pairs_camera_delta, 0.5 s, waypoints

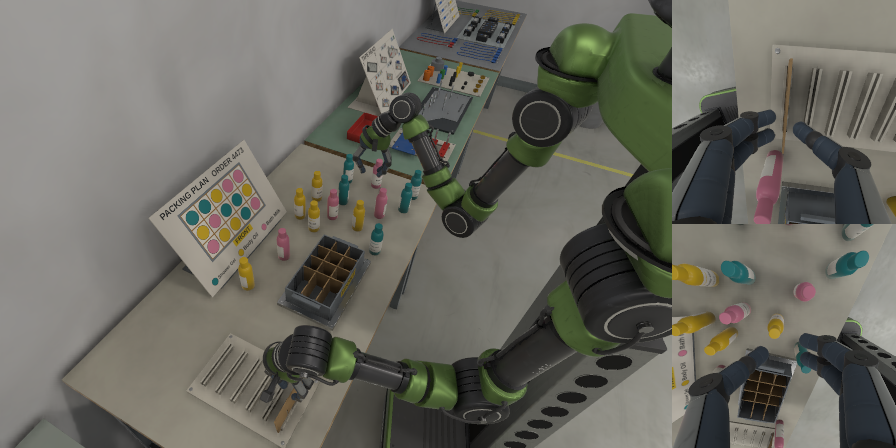R 111 -171 1253, -4 70 71, 99 11 -5, 34, tips 0 -26 145, 12 25 147, -12 25 147. L -103 371 902, 3 72 69, -89 -30 35, 19, tips 0 19 145, 12 -17 147, -12 -17 146. Base. Camera 1018, 4 -70 -71

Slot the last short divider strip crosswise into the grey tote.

R: position x=+0 y=+0 z=+0 rotation rx=+0.0 ry=+0.0 rz=+0.0 grip=+1 thumb thumb_x=+0 thumb_y=+0 thumb_z=+0 index index_x=+0 index_y=+1 index_z=+0 middle middle_x=+0 middle_y=+1 middle_z=+0 | L: position x=+0 y=+22 z=+16 rotation rx=-0.3 ry=-0.6 rz=-0.5 thumb thumb_x=+0 thumb_y=+0 thumb_z=+0 index index_x=+0 index_y=-1 index_z=+0 middle middle_x=+0 middle_y=-1 middle_z=+0 | base forward=+0 left=+0 turn_left=+0.0
